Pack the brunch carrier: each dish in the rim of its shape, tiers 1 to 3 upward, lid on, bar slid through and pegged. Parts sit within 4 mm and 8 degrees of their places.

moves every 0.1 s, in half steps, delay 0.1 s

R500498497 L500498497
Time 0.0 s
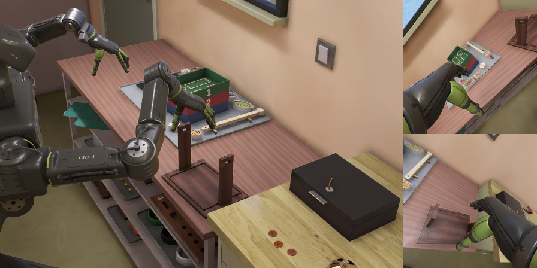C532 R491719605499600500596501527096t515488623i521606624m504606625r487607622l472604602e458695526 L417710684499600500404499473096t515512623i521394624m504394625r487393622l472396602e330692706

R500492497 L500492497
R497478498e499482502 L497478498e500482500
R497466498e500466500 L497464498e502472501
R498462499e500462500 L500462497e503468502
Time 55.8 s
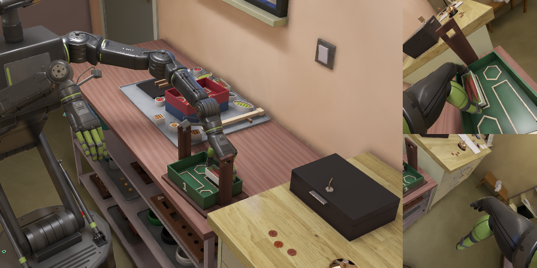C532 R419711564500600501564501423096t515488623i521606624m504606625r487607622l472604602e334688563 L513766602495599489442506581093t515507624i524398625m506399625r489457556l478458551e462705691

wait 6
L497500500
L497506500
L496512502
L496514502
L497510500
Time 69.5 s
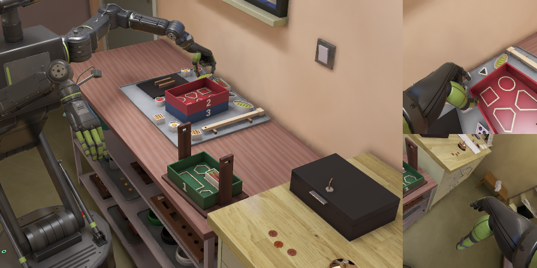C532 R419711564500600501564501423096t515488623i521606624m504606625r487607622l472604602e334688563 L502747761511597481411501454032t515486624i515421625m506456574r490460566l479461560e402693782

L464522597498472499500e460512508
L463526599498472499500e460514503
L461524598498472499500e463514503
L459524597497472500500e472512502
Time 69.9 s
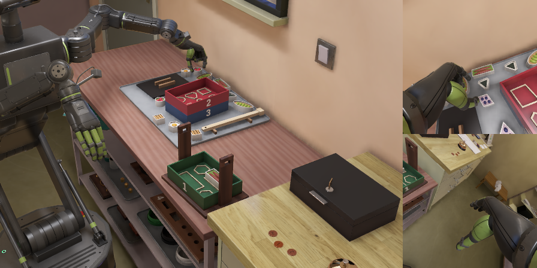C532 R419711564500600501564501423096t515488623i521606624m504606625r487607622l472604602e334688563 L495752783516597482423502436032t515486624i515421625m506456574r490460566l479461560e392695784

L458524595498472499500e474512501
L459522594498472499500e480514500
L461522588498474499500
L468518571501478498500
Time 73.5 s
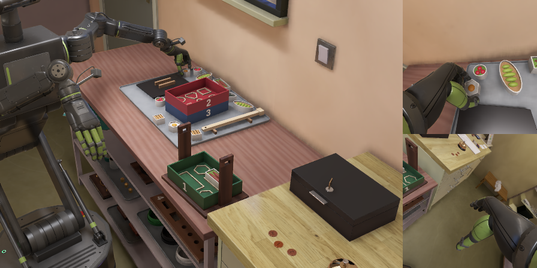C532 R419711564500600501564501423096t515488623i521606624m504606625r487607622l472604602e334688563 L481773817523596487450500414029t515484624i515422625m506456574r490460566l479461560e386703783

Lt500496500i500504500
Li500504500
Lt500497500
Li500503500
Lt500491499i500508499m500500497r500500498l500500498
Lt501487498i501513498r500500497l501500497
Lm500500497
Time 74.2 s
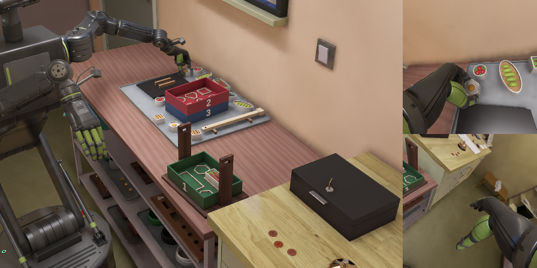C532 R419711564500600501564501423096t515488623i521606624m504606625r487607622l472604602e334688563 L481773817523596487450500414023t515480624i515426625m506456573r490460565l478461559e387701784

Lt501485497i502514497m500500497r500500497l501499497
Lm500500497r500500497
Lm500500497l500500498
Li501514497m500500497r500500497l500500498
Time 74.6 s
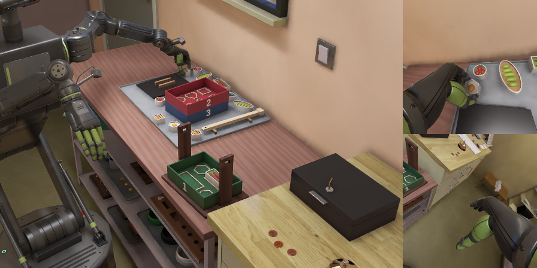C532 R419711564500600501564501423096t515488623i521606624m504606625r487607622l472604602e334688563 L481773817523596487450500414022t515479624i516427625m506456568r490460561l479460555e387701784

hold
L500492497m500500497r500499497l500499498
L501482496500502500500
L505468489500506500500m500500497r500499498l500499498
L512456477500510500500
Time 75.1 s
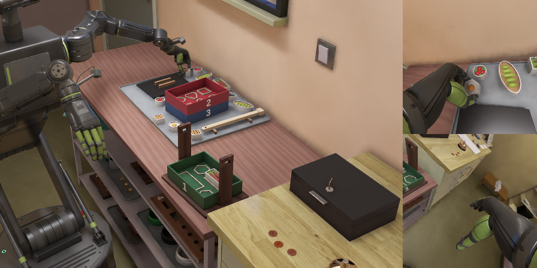C532 R419711565500600501564501423096t515488623i521606624m504606625r487607622l472604602e334688563 L481771817523596487449500414022t515479624i515427625m506456565r490459558l478459553e387700784

L525450459500518500500
L537450443500528500500m500499499r500499499l500499499
L543452430500532500500
L547456425500534500500
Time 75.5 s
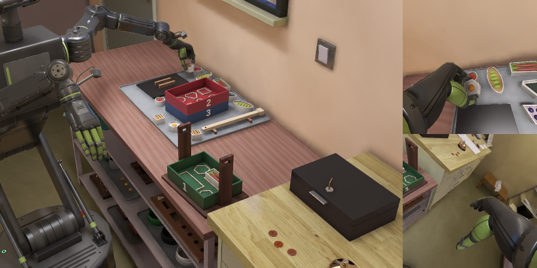C532 R419711564500600501564501423096t515488623i521606624m504606625r487607622l472604602e334688563 L486762809521596484438500422022t515479624i515427625m506456563r490459557l478459551e388695784

L547458423500536500500r499498499
L545460421500536500500
L543458420500536500500
L542458419500536500500
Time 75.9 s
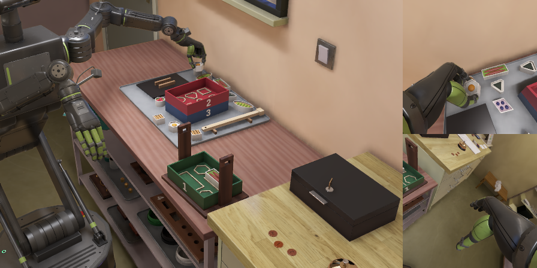C532 R419711564500600501564501423096t515488623i521606624m504606625r487607622l472604602e334688563 L497753792515597479419500441022t515479624i515427625m506455563r490457556l478458551e394691783

L540460418498536499500
L537462415498536499500
L534466416501536498500
L532474415501536498500
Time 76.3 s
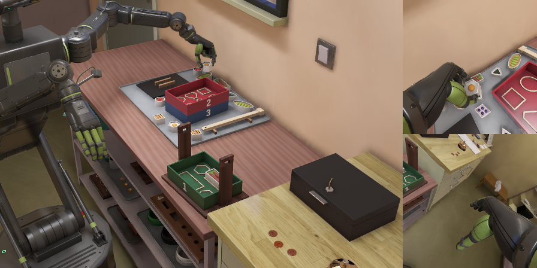C532 R419711564500600501564501423096t515488623i521606624m504606625r487607622l472604602e334688563 L506745774509596475406499465022t515479624i515427625m506455563r490457555l478458551e403691782

L529482412498536499500
L525490412498536499500
L522494409500536500500
L518496407500536500500
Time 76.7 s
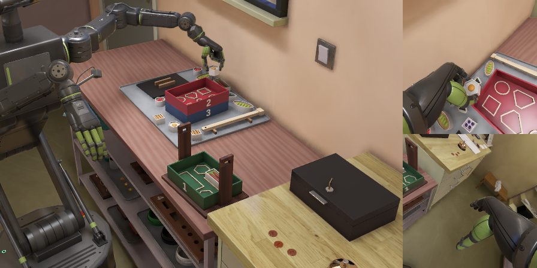C532 R419711564500600501564501423096t515488623i521606624m504606625r487607622l472604602e334688563 L513741755502596474400500493022t515479624i515427625m506455563r490457555l478458551e413692779

L515498405500536500500
L511498404500536500500
L506498403500536500500
L503498401500536500500
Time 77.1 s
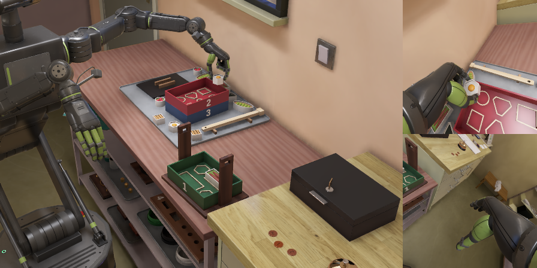C532 R419711564500600501564501423096t515488623i521606624m504606625r487607622l472604602e334688563 L517741734494596474402499520022t515479624i515427625m506455563r490457555l478458551e424694774

L500500398498536499500
L497504396498536499500
L492506395500536500500
L489508396500534500500
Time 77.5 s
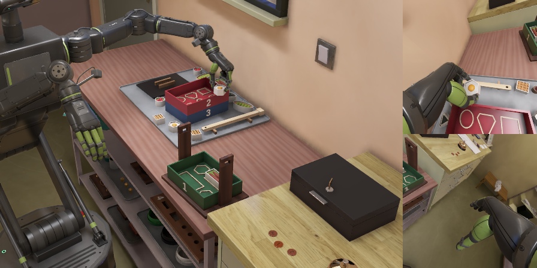C532 R419711564500600501564501423096t515488623i521606624m504606625r487607622l472604602e334688563 L517742711487596477412499547022t515479624i515427625m506455563r490457555l478458551e434694766

L486508393500534500500
L483506394500534500500
L481506394498534499500
L479508396498534499500
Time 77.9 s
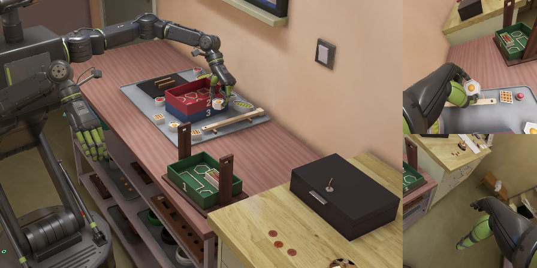C532 R419711564500600501564501423096t515488623i521606624m504606625r487607622l472604602e334688563 L515745688481596482427499569022t515479624i515427625m506455563r490457555l478458551e445694756

L478508395500534500500t500485497
Re505500504 L475506395500532500500e543496427
L473506394498532499500
L472504396498532499500
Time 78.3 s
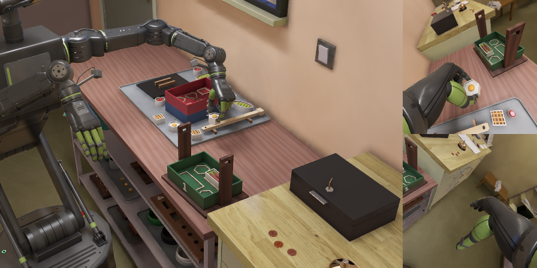C532 R419711564500600501564501423096t515488623i521606624m504606625r487607622l472604602e334688563 L511748664476596487447498585022t515479624i515427625m506455563r490457555l478458551e455694741

L471508397500530500500
L471506397500530500500
L470510399500530500500
L472514403498528499500
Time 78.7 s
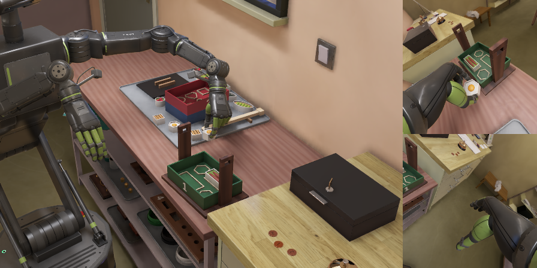C532 R419711564500600501564501423096t515488623i521606624m504606625r487607622l472604602e334688563 L505750641474596493470499595022t514479624i515427625m506455563r490457555l478458551e462695723

L474526420498524499500e510512408
L481538441500518500500
L487546463501512498500
L492548484
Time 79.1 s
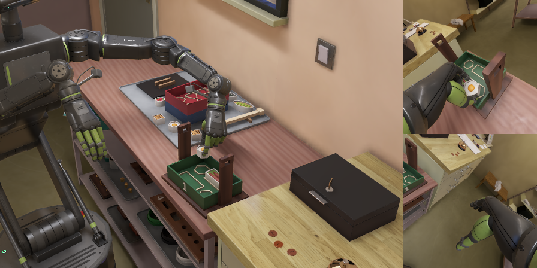C532 R419711564500600501564501423096t515488623i521606624m504606625r487607622l472604602e334687563 L501756623473596498488499599022t514479624i515427625m506455563r490457555l478458551e464698704

L495534496
L497518500498500499500
L497504500
L497498500
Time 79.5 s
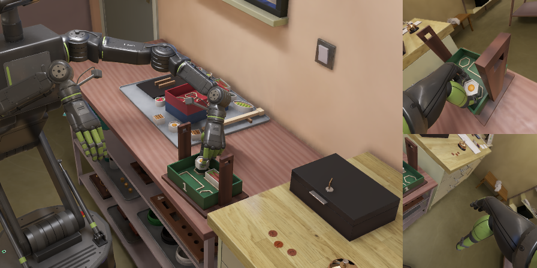C532 R419711564500600501564501423096t515488623i521606624m504606625r487607622l472604602e334687563 L500764621473596499490499600022t514479624i515427625m506455563r490457555l478458551e463703700

hold
hold
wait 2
L495496504
hold
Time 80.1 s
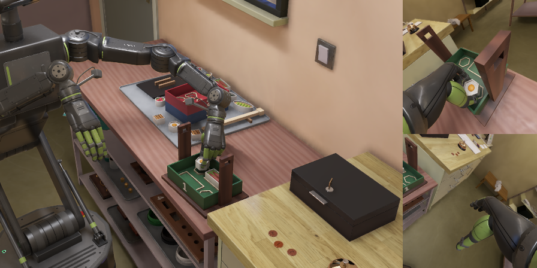C532 R419711564500600501564501423096t515488623i521606624m504606625r487607622l472604602e334687563 L500765621474596499490499600022t514479624i515427625m506455563r490457555l478458551e463703700

hold
hold
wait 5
L497500500500500503500
L496504499500498503500
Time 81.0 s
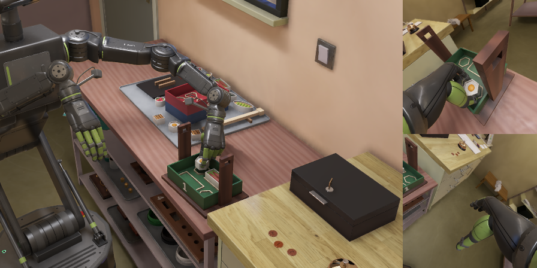C532 R419711564500600501564501423096t515488623i521606624m504606625r487607622l472604602e334687563 L500765621473596499490499600022t514479624i515427625m506455563r490457555l478458551e463703701

L496508499
L497510500
L497510500
L497508500
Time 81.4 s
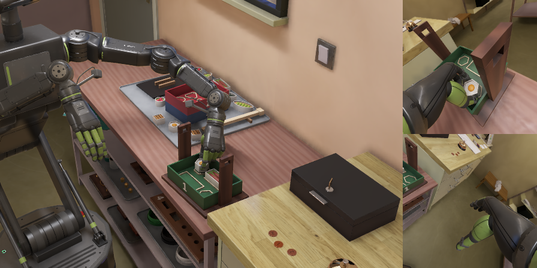C532 R419711564500600501564501423096t515488623i521606624m504606625r487607622l472604602e334687563 L499767621472596499490499599022t514479624i515427625m506455563r490457555l478458551e463704700

L497504500
L496502502
L496500502t502485497
hold
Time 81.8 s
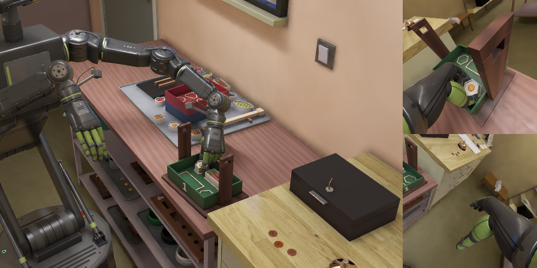C532 R419711564500600501564501423096t515488623i521606624m504606625r487607622l472604602e334687563 L499769621472596499490499599022t514479624i515427625m506455563r490457555l478458551e463705699

hold
Lt501492499i501507499
Lt499500500i500500501
Lt500502500i500498500
Lt500504500i500497500
hold
Lt500502500
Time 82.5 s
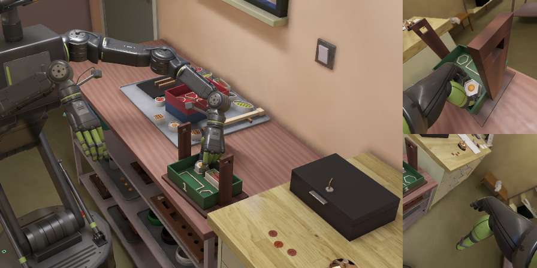C532 R419711564500600501564501423096t515488623i521606624m504606625r487607622l472604602e334687563 L499769621472596499490499599026t514481624i515425625m506455563r490457555l478458551e463705699

Lt500502500m500500502r500501501l500501501
hold
L497492500
L497486500t500502500r500500501
L497472500
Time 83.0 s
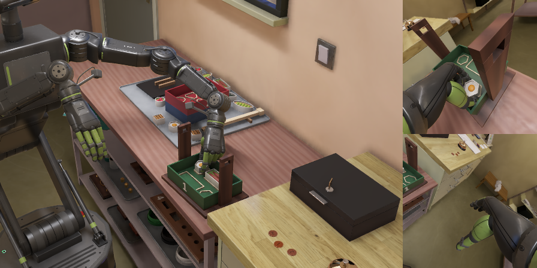C532 R419711564500600501564501423096t515488623i521606624m504606625r487607622l472604602e334687563 L499768621472596499490498599028t514483624i515424625m506455564r490458556l478459552e463705699

L496456502
L497450500m500501504r500501502l501501502
L497458500t501499500m500500506r500503504l501502503
L497474500m500500506r500501506l501501503
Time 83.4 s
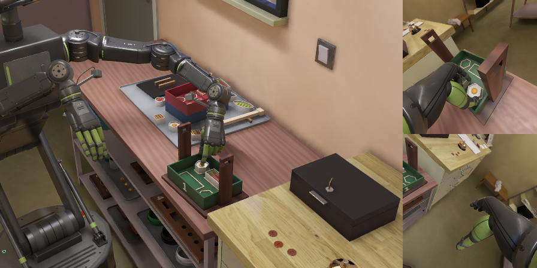C532 R419711564500600501564501423096t515488623i521606624m504606625r487607622l472604602e334687563 L499760621472596498490499599029t514484624i515424625m506456566r490458558l478459553e463702701

L497488500m500500506l501502503
Lr500500504l501500504
Lr500500502
Lm500500501r500500502l500500503
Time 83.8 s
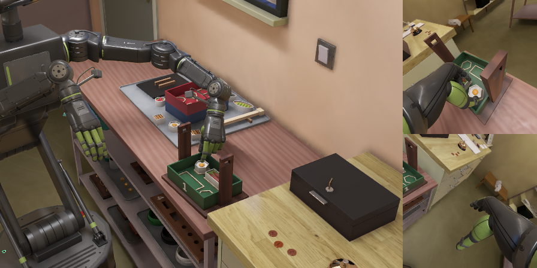C532 R419711564500600501564501423096t515488623i521606624m504606625r487607622l472604602e334687563 L499758621472596499490499599028t515484624i515423625m506456573r490460564l479461557e464700702

Lt500501500i500498500m500500501
Lt500507501i501491501m500500511l500500501
Lt500517501i503482501m499486535
Lt500522500i507476500m499463548
Lt500522498i506483499m500442539r500500501
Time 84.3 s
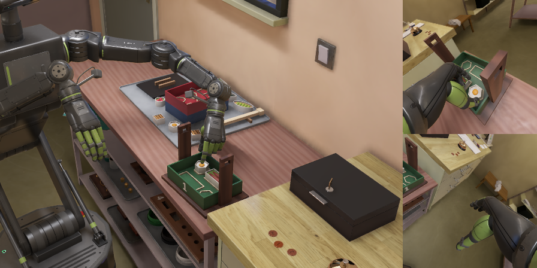C532 R419711564500600501564501423096t515488623i521606624m504606625r487607622l472604602e334687563 L499758621472596498490499599040t515490625i516414626m506456587r490460565l478461559e464700702

Li506488498m501456518
Lm501473502
Lm501487499
hold
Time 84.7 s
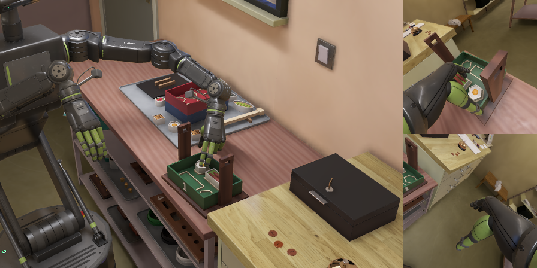C532 R419711564500600501564501423096t515488623i521606624m504606625r487607622l472604602e334687563 L499758621472596498490499599096t515511623i523396625m506402626r490460566l478461559e464700702

hold
Lm500499500
hold
L498496506t500499500i500499500m500501500
L500494517501498498500
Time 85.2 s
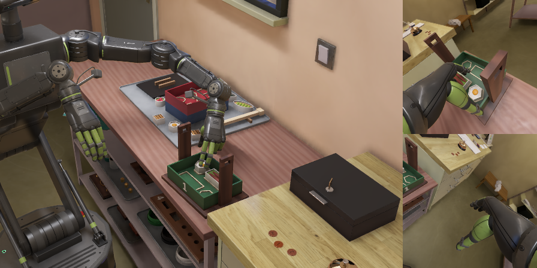C532 R419711564500600501564501423096t515488623i521606624m504606625r487607622l472604602e334687563 L499758621472596498490499599096t515512623i524395625m506394625r490460566l478461559e464700702

L500490537501496496500
L504486560500496493500
L508482580503496490500e493480577
L511482594504494488500e488480585
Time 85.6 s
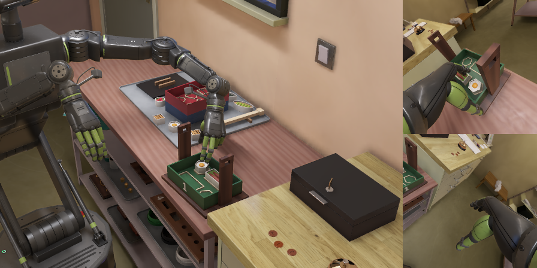C532 R419711564500600501564501423096t515488623i521606624m504606625r487607622l472604602e334687563 L500757629475597498487498599096t515511623i524395624m506394625r490460566l478461559e463699711

L510482601504492488500e482484589
L511484604502492487500
L509484603502494487500
L509482603504494488500
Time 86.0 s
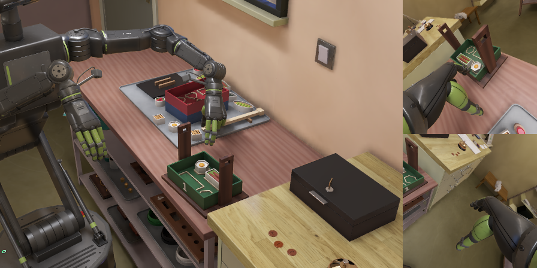C532 R419711564500600501564501423096t515488623i521606624m504606625r487607622l472604602e333687563 L504754651485599499482498598096t515511623i524395624m506394625r490460566l478461559e459695731

L510484601505494489500
L512484603504494488500
L512484603504494488500
L511484604505494486500
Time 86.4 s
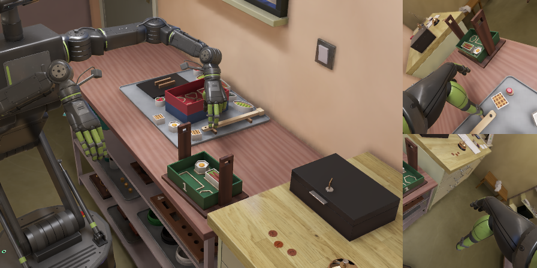C532 R419711564500600501564501423096t515488623i521606624m504606625r487607622l472604602e333687563 L507750674494600501477497597096t515511623i524395624m506394625r490460566l478461559e451694747

L510486601505494486500
L510486601505492489500e460500548
L512488603505492489500e461504543
L512490603505494486500e462502539
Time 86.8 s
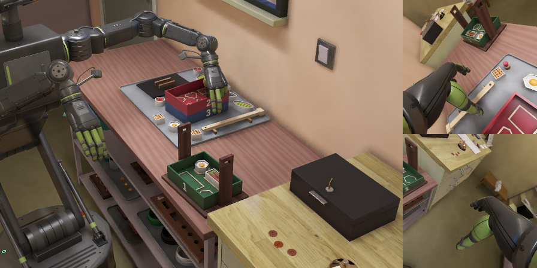C532 R419711564500600501564501423096t515488623i521606624m504606625r487607622l472604602e333687563 L510748697504600505471496596096t515511623i524395624m506394625r490460566l478461559e442693760

L512490603505494486500e462500535
L511490604505494489500e466500530
L511492604505494489500e468502526
L512494603507492488500e469504522
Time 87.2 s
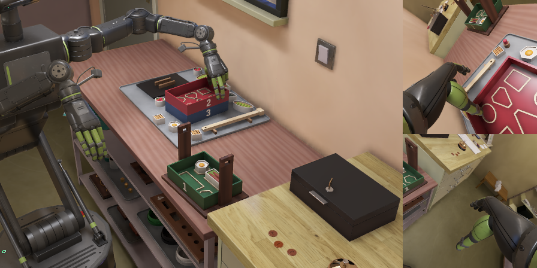C532 R419711564500600501564501423096t515488623i521606624m504606625r487607622l472604602e334687563 L513746720512599509467496594096t515511623i524395624m506394625r490460566l478461559e433693768

L510494601507492488500e471506516
L512494603507494488500e478508514
L510502601507494488500
L511512597507494488500
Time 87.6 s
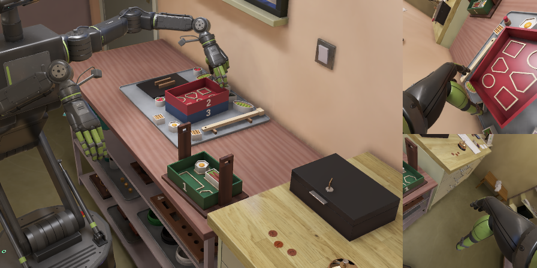C532 R419711564500600501564501423096t515488623i521606624m504606625r487607622l472604602e334687563 L516745744521597514461495592096t515511623i524395624m506394625r490460566l478461559e426694772

L511524594507494488500
L511536590505494489500
L511544587507494490500
L508550580507494490500
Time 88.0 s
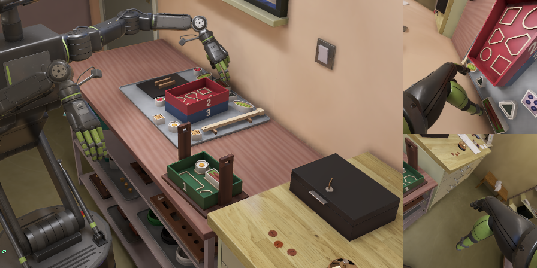C532 R419711564500600501564501423096t515488623i521606624m504606625r487607622l472604602e333687563 L519751765528594520457494590096t515511623i524395624m506394625r490460566l478461559e424697773

L507546569506496492500
L506536554505496494500
L504522535504498495500
L500510520
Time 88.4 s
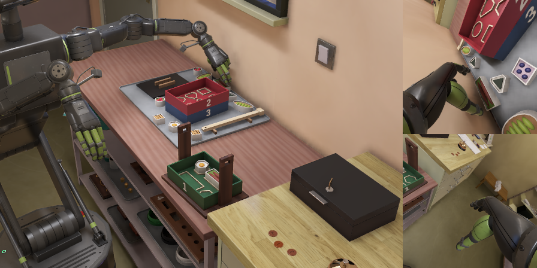C532 R419711564500600501564501423096t515488623i521606624m504606625r487607622l472604602e333687563 L521761781533591525453493588096t515511623i524395624m506394625r490460566l478461559e426702771

L497502508
L497498500
hold
hold
hold
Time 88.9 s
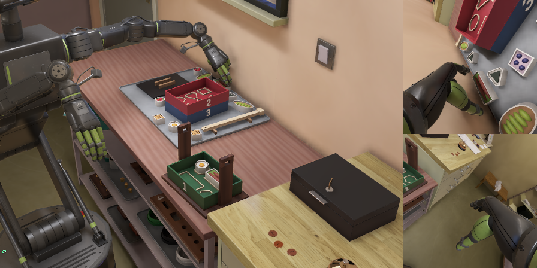C532 R419711564500600501564501423096t515488623i521606624m504606625r487607622l472604602e333687563 L522763784534591526453493588096t515511623i524395624m506394625r490460566l478461559e428703770

hold
hold
L498496496
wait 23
L496504499
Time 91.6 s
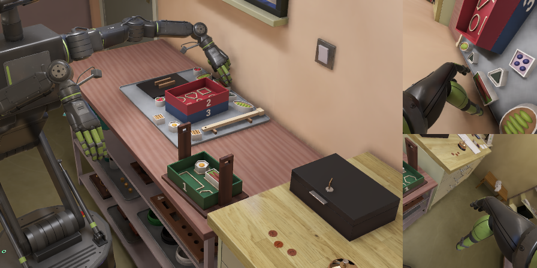C532 R419711564500600501564501423096t515488623i521606624m504606625r487607622l472604602e333687563 L522763784534591526453493588096t515511623i524395624m506394625r490460566l478461559e428703770

L497512498
L497524498
L497530498
L497532500
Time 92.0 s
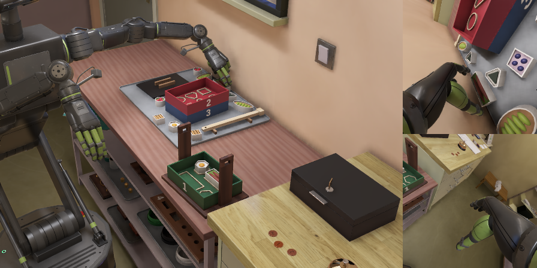C532 R419711564500600501564501423096t515488623i521606624m504606625r487607622l472604602e333687563 L522766783534591525453493588096t515511623i524395624m506394625r490460566l478461559e428704770

L497528500
L497518498
L497508498
L496502499i500501500
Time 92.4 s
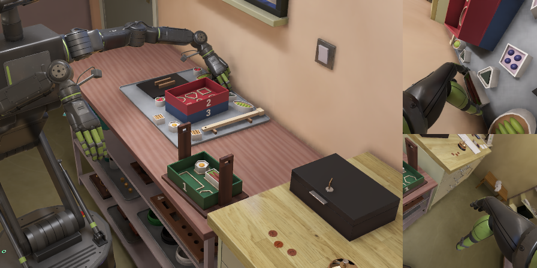C532 R419711564500600501564501423096t515488623i521606624m504606625r487607622l472604602e333687563 L522773783534591525453493588096t515511623i524394624m506394625r490460566l478461559e430708768

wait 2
Lt501499500
hold
Li500501501
Lt501500500
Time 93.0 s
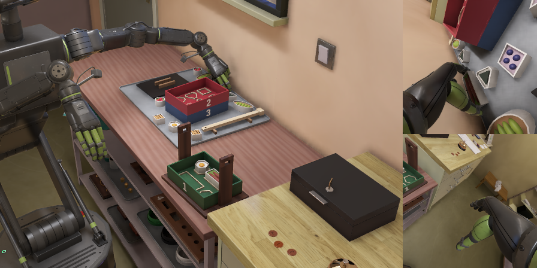C532 R419711564500600501564501423096t515488623i521606624m504606625r487607622l472604602e333687563 L522774783534591526453492588096t515511623i524395624m506394625r490460566l478461559e430708768

hold
Lt502499500
L497498500501498498500t502498500
Lt502496501i500503500
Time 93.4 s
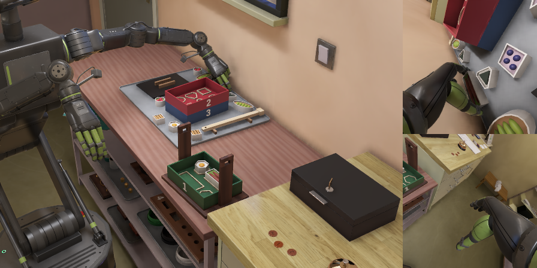C532 R419711564500600501564501423096t515488623i521606624m504606625r487607622l472604602e333687563 L522774783534591526453493588096t515511623i524394624m506394625r490460566l478461559e430708768

L496498499500500500500
Lt500492503i500501500m500505500
Lt500494502i500499500
Lt500495501m500505500
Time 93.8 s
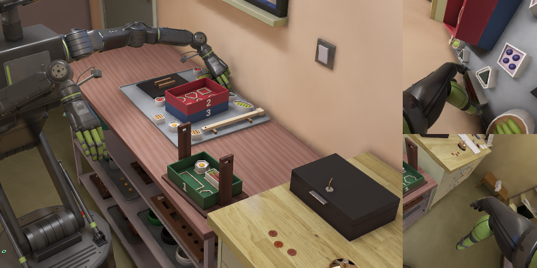C532 R419711564500600501564501423096t515488623i521606624m504606625r487607622l472604602e333687563 L521774784534591526453493588096t515509624i523395624m506397625r490460566l478461559e429708768

Li500505502m500501500
Lt501490502i500510503m500503501r500500499l501500499
Lt501484503i500512503m500506501r500500497l501500497
Lt501480503i500512502m500507500
Li500510502m500506500r500500497
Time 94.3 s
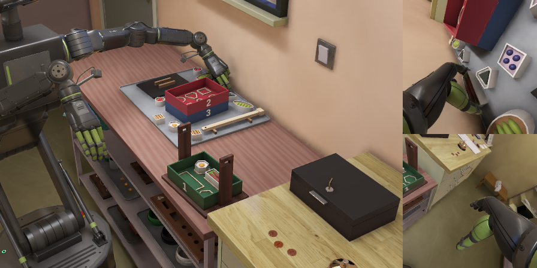C532 R419711564500600501564501423096t515488623i521606624m504606625r487607622l472604602e333687563 L521774783534591526453493588096t515509623i523397625m506399626r490460565l479461558e429708768

Li500508502r500500497l501500498
Lt501481503l501500498
hold
L497492498r500500497l500500498
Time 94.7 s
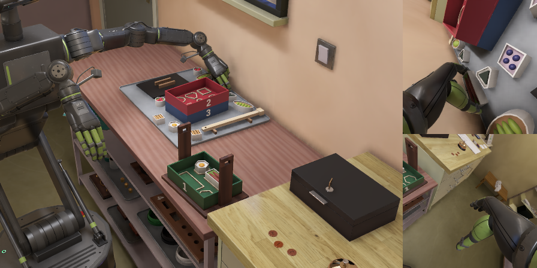C532 R419711564500600501564501423096t515488623i521606624m504606625r487607622l472604602e333687563 L521774784534591526453492588095t514508624i524397625m506399625r490460562l479461555e429708768

L498482496
L497466490
L492446477r500499497l500499498
L488432462
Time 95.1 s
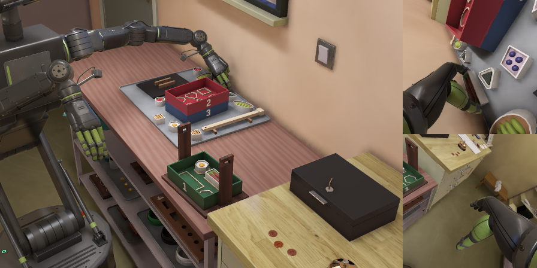C532 R420711564500600501564501423096t515488623i521606624m504606625r487607622l472604602e333687563 L522771783534591526453492588095t515508624i524397625m506399625r490460559l479461553e428706770

L486424445500498500500
L485422432
L484426424500498500500t501481503i499509502r499499499l500499499
L482432420
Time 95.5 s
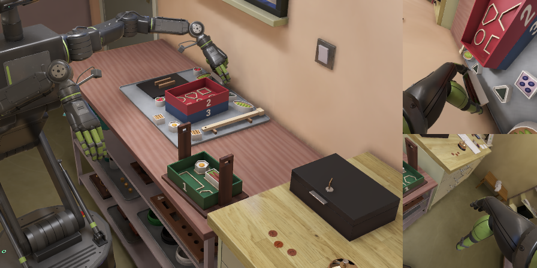C532 R419711564500600501564501423096t515488623i521606624m504606625r487607622l472604602e333687562 L519755771534590526452493587095t515508624i524397625m507399625r490459557l479460552e421698775

L482440415498498499500
L480450411m500507501r500498499l500499500
L479462406499498502500
L479470400499496502500
